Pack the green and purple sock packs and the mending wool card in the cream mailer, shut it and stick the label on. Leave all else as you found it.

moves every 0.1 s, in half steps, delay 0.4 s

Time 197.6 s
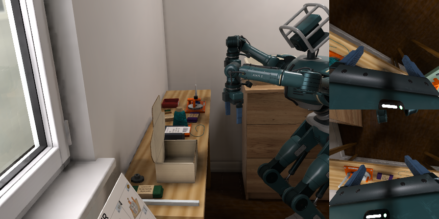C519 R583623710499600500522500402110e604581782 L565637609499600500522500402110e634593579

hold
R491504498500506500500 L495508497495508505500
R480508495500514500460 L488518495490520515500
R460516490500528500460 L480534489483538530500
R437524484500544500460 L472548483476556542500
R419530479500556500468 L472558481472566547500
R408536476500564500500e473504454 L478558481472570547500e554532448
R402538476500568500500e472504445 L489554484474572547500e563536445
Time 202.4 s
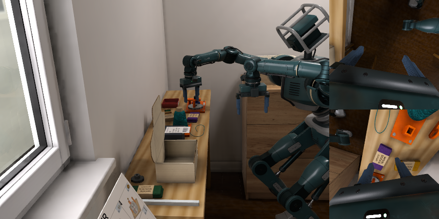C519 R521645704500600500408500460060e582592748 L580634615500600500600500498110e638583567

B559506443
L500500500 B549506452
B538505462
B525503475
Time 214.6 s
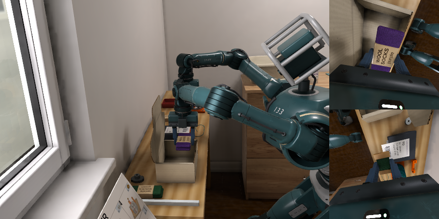C519 R515628622500600500401500514031e580582661 L507645564498600502599502487055e534582492

L502572501
L502560499500500500500
L502540499
L500522500500500500516
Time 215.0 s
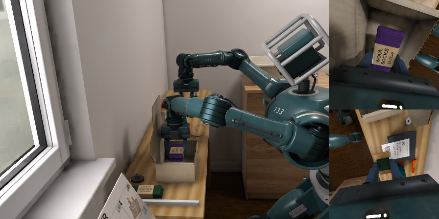C519 R515628622500600500401500514031e580582661 L501660565500600500599500487055e530591498

L500508500
hold
L502506499
hold
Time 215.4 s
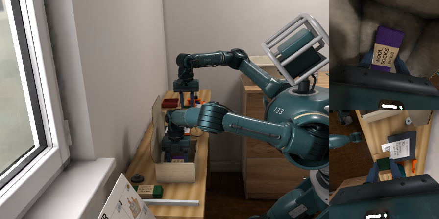C519 R515628622500600500401500514031e580582661 L501671565500600500599500487055e529595499

hold
L501490498500498500500
L500472494501494502500
L496444487502484508500
L494424477502474514500
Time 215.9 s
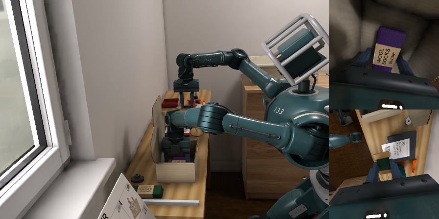C519 R515628622500600500401500514031e580582661 L500671565500600500599500487071e529595499

L487414462504460522500
L484418449508450527500e536424444
L481430433512444530500e542428434
L478440421514442529507
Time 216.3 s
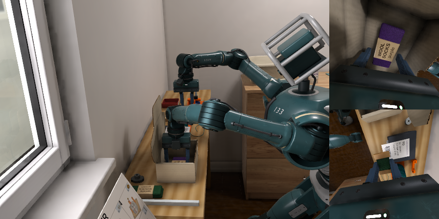C519 R515628622500600500401500514031e580582661 L500661563494600501600506498071e531589494

L473454410518442528500
L468464401520442528500
L462478392523442525500e536496405
L457490392527442522500e526520401
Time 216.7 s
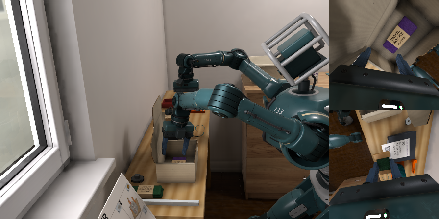C519 R515628622500600500401500514031e580582661 L496646549473596502590524536076e539574481

L449510394528442517500e514548403
L448530404531442514500e503566416
L451558437532444510500e489570447
L458574470531446506500
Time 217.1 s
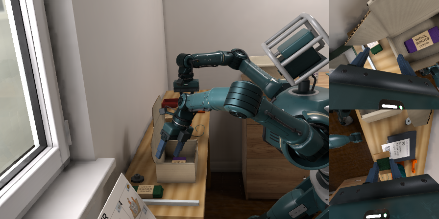C519 R515628622500600500401500514031e580582661 L489641528455589503562529573078e547573461

L478574510528454503500
L496562537523460502500
L507540542515474502500
L511520532509484502500
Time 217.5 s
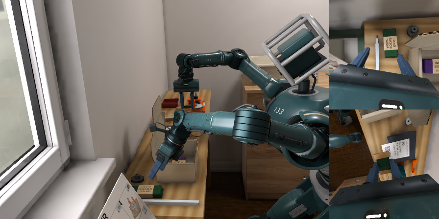C519 R515628622500600500401500514031e580582661 L479651514447585503526513596078e546586450

L509506516
L504500505502498499500
L500500500
hold
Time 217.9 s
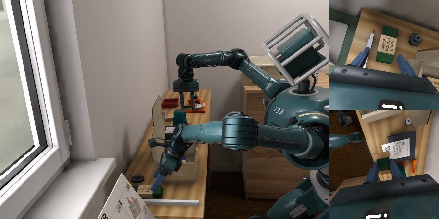C519 R515628622500600500401500514031e580582661 L478660520446584502506501600078e541589455

L500502500500500500495
L498508499500502500500
L494518500500506500500
L493532498500506500500
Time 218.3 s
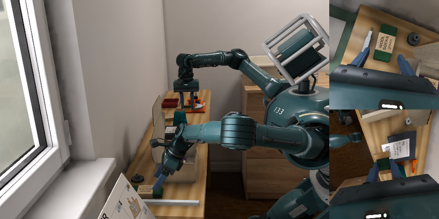C519 R515628622500600500401500514031e580582661 L479661521446584502504500600078e540589456

L494540500500506500500
L496534501
L498524501500502500473
L500512500
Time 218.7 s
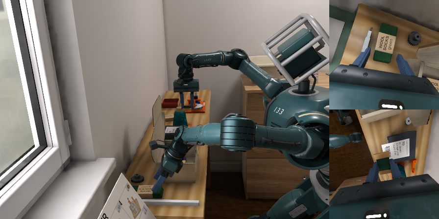C519 R515628622500600500401500514031e580582661 L478664521446584504507500600073e539592456

hold
hold
hold
hold
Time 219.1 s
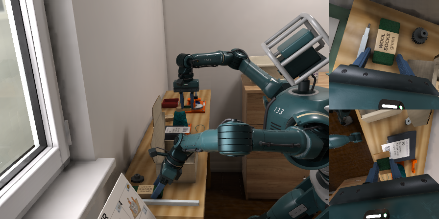C519 R515628622500600500401500514031e580582661 L478670521446584505509500600063e538594456

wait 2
L505484496500504500500
L512468490502508499500
L528446482504520499500
L546430473503532497500
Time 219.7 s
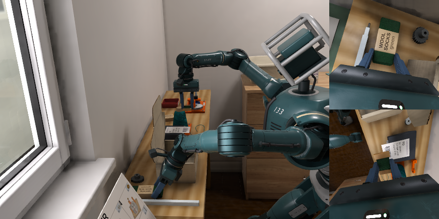C519 R515628622500600500401500514031e580582661 L478670521446584505508500600055e538594456

L570424470501544498500
L591426475499556498500
L599436499498564501500
L595448527498568501500
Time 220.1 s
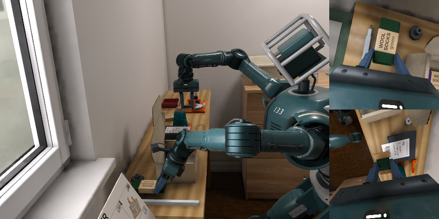C519 R515628622500600500401500514031e580582661 L482662518447584511518499598055e542593450

L578462563496568499500e506486500
L556474590496570499500e472474535
L528488606496570499500
L505500613498570499500
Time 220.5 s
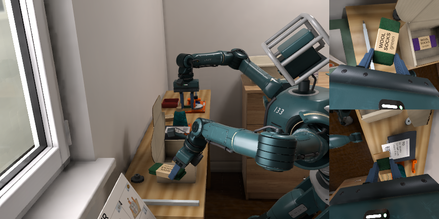C519 R515628622500600500401500514031e580582661 L502646517458585533560499580055e560593432

L486506612502568499500
L476508606504568499500
L471504595504562501500
L471500583506554500500
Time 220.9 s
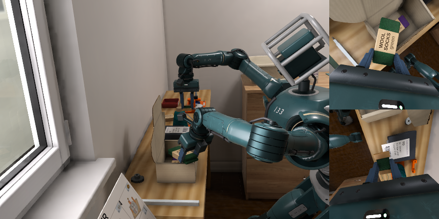C519 R515628622500600500401500514031e580582661 L509643537478586546591501541055e550589442

L478496562506538500500
L484494540504524501500
L493494519
L498498507
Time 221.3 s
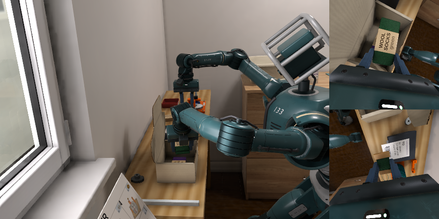C519 R515628622500600500401500514031e580582661 L504644557502585553600500498055e536595460

hold
hold
L501512502
L501528504502502499500
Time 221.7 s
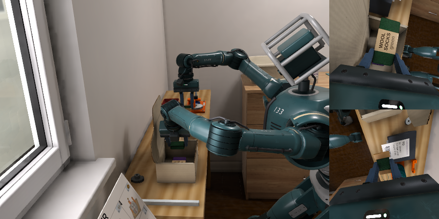C519 R515628622500600500401500514031e580582661 L502643563507584554599500487055e533597466

L504554505e494520502
L504572505e493524504
L503574503
L501566502
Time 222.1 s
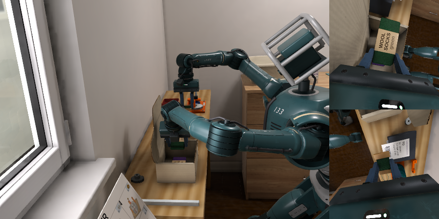C519 R515628622500600500401500514031e580582661 L502645563507584554599500487055e533598466

L500546500
L500528500500500500516
L500512500
hold
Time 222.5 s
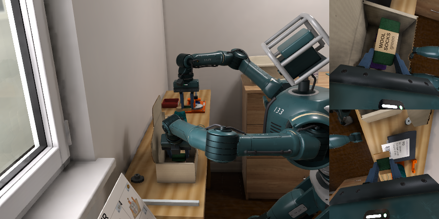C519 R515628622500600500401500514031e580582661 L503660564508584554599500486055e531604467

hold
hold
hold
R498506486 L498484494499500502500
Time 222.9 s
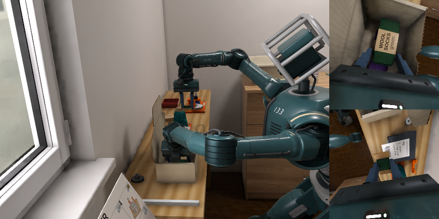C519 R515628622500600500401500514031e580582661 L503664564508584554599500486071e531606467

R495514466502500499500 L494466485498498507500
R489528439504500499500 L487442468497496513500
R481538416504500499500 L481428447497494519500
R476548399504500499500 L477422424495492528500
R475552389e437498430 L473424404492492531461e554454425
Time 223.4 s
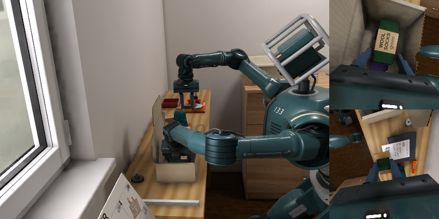C519 R515629619500600500401500514031e578582660 L502661563506584554599502487071e531604466

R472552383e437502424 L474430391492492529500e561466421
R469548382496500501500e438508420 L480432385492494525500e563482420
R467536391 L491434386494496514500e562494426
R470518407497500503500 L501428398495498505500e555496443
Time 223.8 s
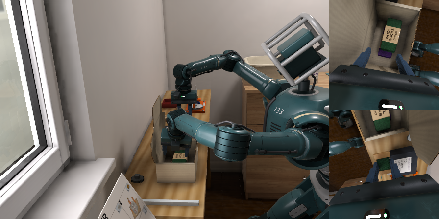C519 R511637602501600503401501514031e570581652 L498647551490585551598517491071e537597457

R477504432497500503500 L503420420495500495500
R483494455 L496420447494502487500
R492496479 L475436491496506478500
L452458528496508472500
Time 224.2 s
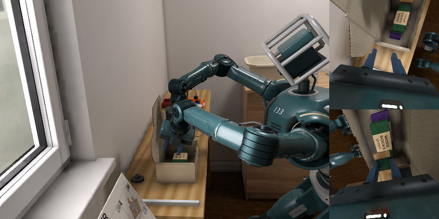C519 R505646579501600501401501513031e557583635 L495633527475585547595531494037e550593441

L436484553495508468500
R499500502 L432498561496506470500
L445504549498504478500
L463502531501502487500
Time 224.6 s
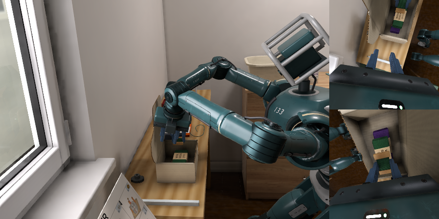C519 R503645570500600500401500513031e553584627 L491617521488589545598518490032e549588444

L481500514500502494500
hold
hold
L500502500
